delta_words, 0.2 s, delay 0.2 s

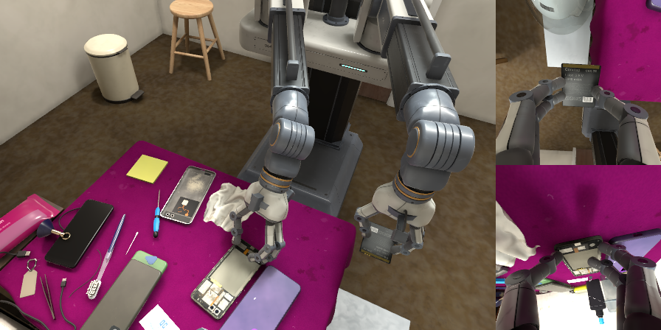R 12 606 315, -30 85 -43, 71 -10 -69, 44, tips 0 -32 145, 12 37 147, -12 21 145. L 267 548 308, 2 100 -1, -89 2 45, 38, tips 0 28 146, 12 -27 147, -12 -27 147. Camera 629, 1 75 67, 100 -2 0

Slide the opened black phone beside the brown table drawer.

R right 34 down 2 away 38 tipaway 2 tipright 2 close 15t500509498i500488498m500500500 L right 0 close 15t500477492i500518494m500519494
